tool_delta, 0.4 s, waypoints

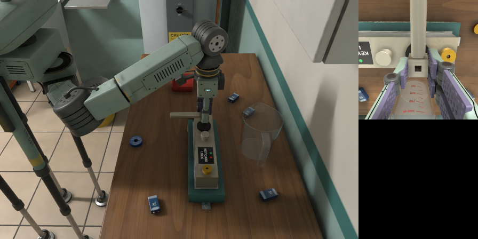R 68 552 617, 0 100 0, 2 0 100, 25. Base. Camera 702, -1 68 73, 100 2 0

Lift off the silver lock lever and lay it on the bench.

R516526483500499500490
